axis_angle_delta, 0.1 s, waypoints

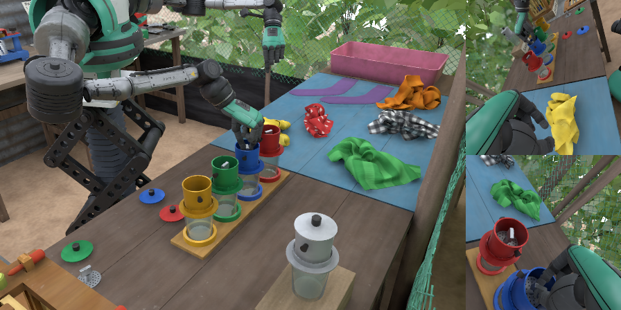R 449 -264 161, -2 0 -100, 100 -2 -2, 0, tips 14 37 124, 16 55 126, 7 45 63, -10 43 56, -22 41 51. L 506 196 221, 0 0 -100, 0 100 0, 5, tips 15 -32 124, 15 -61 125, 6 -44 74, -10 -40 66, -21 -39 60. Base. Camera 470 -1146 649, -6 86 -51, 100 6 -1

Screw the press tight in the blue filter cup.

right position: 0.0 0.0 -0.2; rotation: -0.02 -0.01 -1.00 15.0; thumb: 0.2 1.2 -0.4; index: 0.2 -1.2 -0.5; middle: 0.0 0.0 0.0; ring: 0.0 0.1 0.0; little: 0.1 -0.1 0.1
left position: 0.1 0.0 0.0; rotation: 0.16 0.18 -0.97 0.3; gripper: 0.5; thumb: 0.0 0.0 0.0; index: 0.0 -0.1 0.0; middle: 0.0 0.0 0.0; ring: 0.0 0.0 0.0; little: 0.0 0.0 0.0
base: 0.0 0.0 0.0
